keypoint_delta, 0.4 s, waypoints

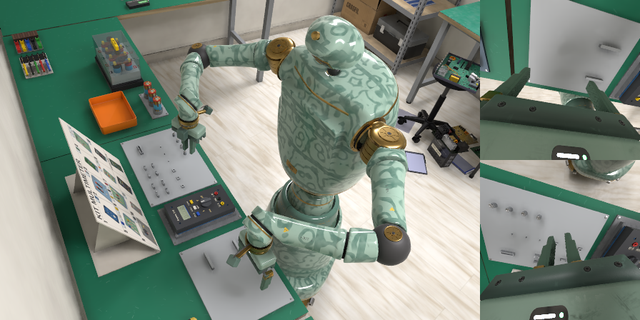R -97 1057 1017, 0 100 0, 84 0 -55, 20. L 117 1026 549, 0 100 0, -48 0 88, 110. Base. Camera 1953, 6 73 68, 100 -8 0

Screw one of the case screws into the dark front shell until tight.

R481539552498499497503500506 L500500500500500500500500500 B500500500
